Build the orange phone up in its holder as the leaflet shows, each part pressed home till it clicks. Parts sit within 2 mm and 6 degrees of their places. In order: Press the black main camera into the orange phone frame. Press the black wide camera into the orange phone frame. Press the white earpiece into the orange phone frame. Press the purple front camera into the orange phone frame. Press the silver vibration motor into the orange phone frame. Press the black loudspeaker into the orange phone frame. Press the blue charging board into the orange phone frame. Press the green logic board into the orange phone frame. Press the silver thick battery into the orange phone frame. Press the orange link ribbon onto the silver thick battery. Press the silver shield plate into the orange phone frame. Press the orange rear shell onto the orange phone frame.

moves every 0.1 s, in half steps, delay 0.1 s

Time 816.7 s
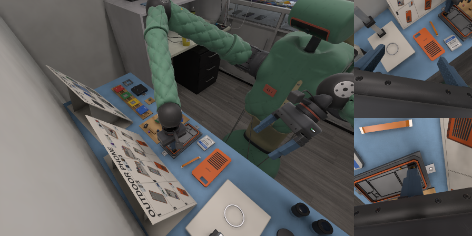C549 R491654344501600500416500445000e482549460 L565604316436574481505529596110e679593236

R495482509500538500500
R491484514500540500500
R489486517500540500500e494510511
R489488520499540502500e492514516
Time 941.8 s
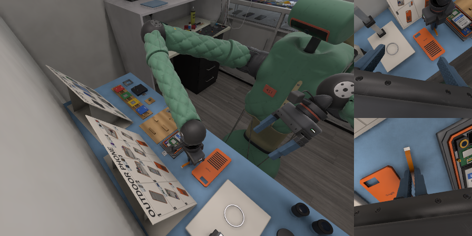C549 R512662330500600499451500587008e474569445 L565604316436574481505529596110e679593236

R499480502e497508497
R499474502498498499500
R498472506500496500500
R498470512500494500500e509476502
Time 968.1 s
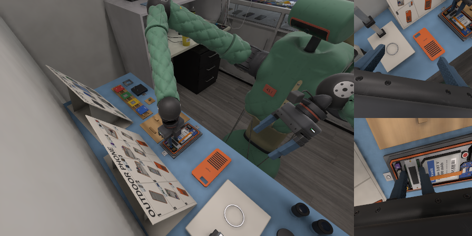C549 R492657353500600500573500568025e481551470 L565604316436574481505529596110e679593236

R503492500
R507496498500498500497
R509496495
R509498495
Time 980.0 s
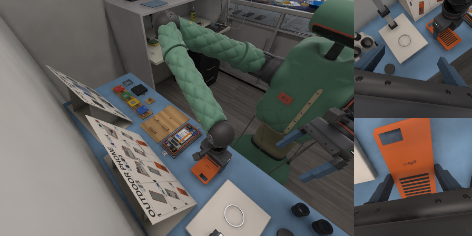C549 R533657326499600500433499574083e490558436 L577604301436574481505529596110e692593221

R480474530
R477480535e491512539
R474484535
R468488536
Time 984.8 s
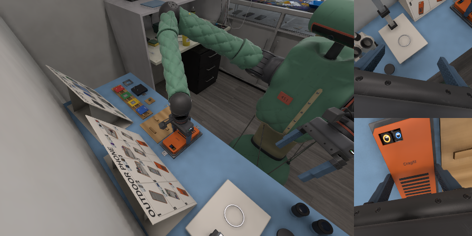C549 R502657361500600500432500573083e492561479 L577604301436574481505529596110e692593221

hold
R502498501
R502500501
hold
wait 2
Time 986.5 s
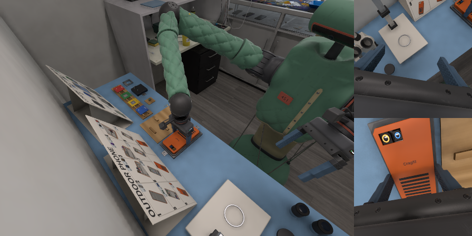C549 R501658361499600500432500573083e492561479 L577604301436574481505529596110e692593221

hold
R502504501
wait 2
R502504501498500499515
R502502501
R502500501
hold
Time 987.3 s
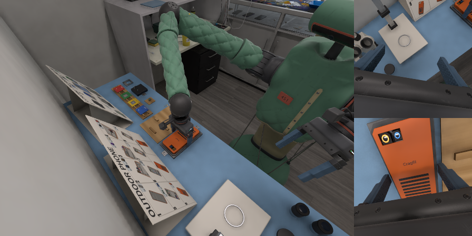C549 R501659361500600500432500573098e492562479 L577604301436574481505529596110e692593221

hold
hold
hold
hold
R500492500
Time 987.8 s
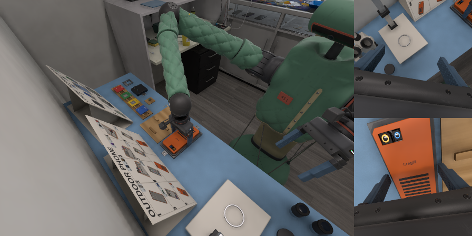C549 R501659361500600499432501573098e492562479 L577604301436574481505529596110e692593221

R500486500500500500503
R500476500
R500468503500500500505
R501460506
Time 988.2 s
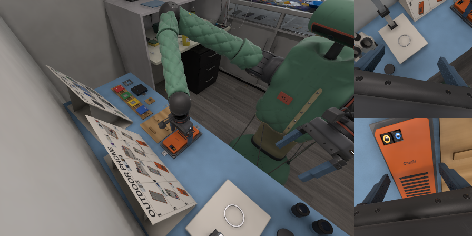C549 R501656361500600499432501573101e493561480 L577604301436574481505529596110e692593221

R500454510
R496448515e507494513
R492444522502500501505e508498522
R489442532e509502530
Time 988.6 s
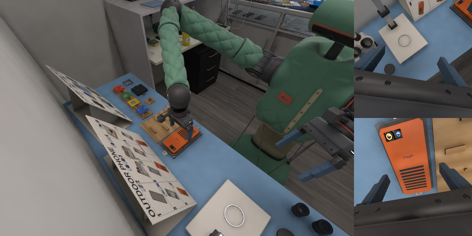C549 R501647362500600499432501573103e495559484 L577604301436574481505529596110e692593221

R487444538
R482446545
R481454546
R478456552500500500500
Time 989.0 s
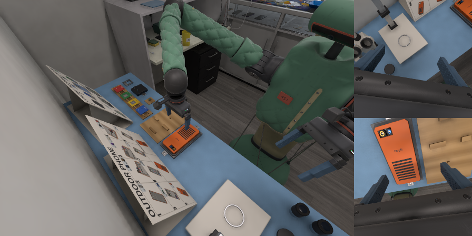C549 R497636370500600500432500573108e498559493 L577604301436574481505529596110e692593221

R479460555
R481462554
R486464548e510522539
R487468544
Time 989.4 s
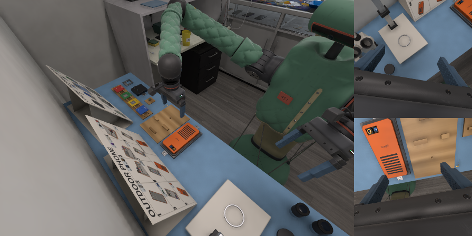C549 R493628380500600499431501573108e502563505 L577604301436574481505529596110e692593221

R487472538
R489476532
R493478528
R495486519
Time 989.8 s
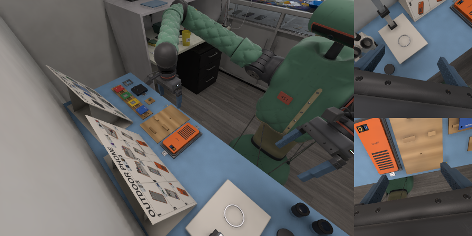C549 R489623389500600499432500573108e504567513 L577604301436574481505529596110e692593221

R497492510
R499494504
hold
hold
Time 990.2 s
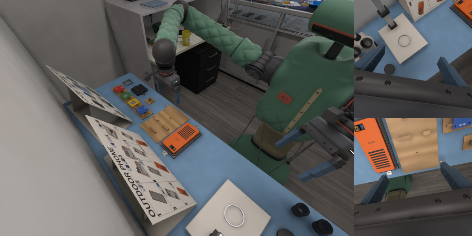C549 R488621392500600499432500573108e505568516 L577604301436574481505529596110e692593221

hold
hold
hold
hold
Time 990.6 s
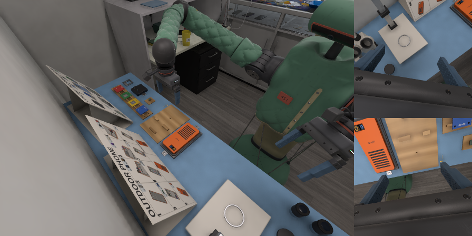C549 R488621392500600500432500573108e505568516 L577604301436574481505529596110e692593221

hold
hold
hold
hold
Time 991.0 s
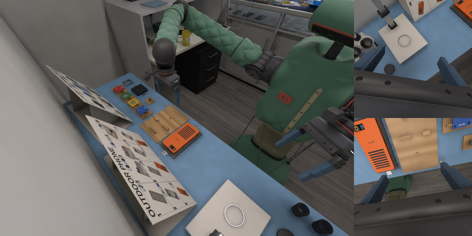C549 R488621392500600500432500573108e505568516 L577604301436574481505529596110e692593221

done
